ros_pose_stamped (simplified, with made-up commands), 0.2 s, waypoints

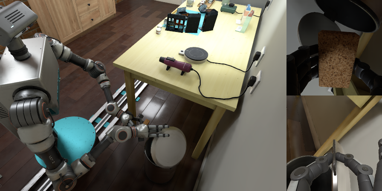R 609 -287 552, 96 4 -29, 22 -73 65, 0, tips 0 -9 143, 23 85 142, 0 7 146, -23 89 140. L 530 -206 470, 66 -72 -21, 62 69 -39, 56, tips 0 41 145, 23 -33 146, 0 -33 147, -23 -33 147. Base. Camera 361 -757 1388, 21 65 -73, 95 -31 0
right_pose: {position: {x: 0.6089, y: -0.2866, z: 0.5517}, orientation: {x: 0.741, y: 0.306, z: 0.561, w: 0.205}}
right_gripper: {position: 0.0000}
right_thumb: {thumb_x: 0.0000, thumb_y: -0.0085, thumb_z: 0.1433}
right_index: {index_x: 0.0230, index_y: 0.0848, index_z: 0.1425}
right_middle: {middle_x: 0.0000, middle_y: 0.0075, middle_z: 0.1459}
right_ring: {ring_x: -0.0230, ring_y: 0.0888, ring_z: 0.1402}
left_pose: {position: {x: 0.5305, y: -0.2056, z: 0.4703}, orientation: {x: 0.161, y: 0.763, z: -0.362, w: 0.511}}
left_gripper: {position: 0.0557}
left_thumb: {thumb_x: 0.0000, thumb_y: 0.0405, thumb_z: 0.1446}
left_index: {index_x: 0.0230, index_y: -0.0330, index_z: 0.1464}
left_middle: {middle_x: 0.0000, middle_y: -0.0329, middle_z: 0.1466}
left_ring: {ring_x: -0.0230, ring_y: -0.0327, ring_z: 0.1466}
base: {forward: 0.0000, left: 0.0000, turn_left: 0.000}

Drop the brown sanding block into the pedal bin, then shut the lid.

right_pose: {position: {x: 0.6078, y: -0.2856, z: 0.5528}, orientation: {x: 0.740, y: 0.307, z: 0.562, w: 0.206}}
right_gripper: {position: 0.0005}
right_thumb: {thumb_x: 0.0000, thumb_y: 0.0155, thumb_z: 0.1287}
right_index: {index_x: 0.0230, index_y: 0.0847, index_z: 0.1425}
right_middle: {middle_x: 0.0000, middle_y: -0.0305, middle_z: 0.1191}
right_ring: {ring_x: -0.0230, ring_y: 0.0891, ring_z: 0.1403}
left_pose: {position: {x: 0.5577, y: -0.2350, z: 0.4451}, orientation: {x: 0.137, y: 0.787, z: -0.337, w: 0.498}}
left_gripper: {position: 0.0409}
left_thumb: {thumb_x: 0.0000, thumb_y: 0.0091, thumb_z: 0.1359}
left_index: {index_x: 0.0230, index_y: -0.0160, index_z: 0.1424}
left_middle: {middle_x: 0.0000, middle_y: -0.0158, middle_z: 0.1426}
left_ring: {ring_x: -0.0230, ring_y: -0.0157, ring_z: 0.1426}
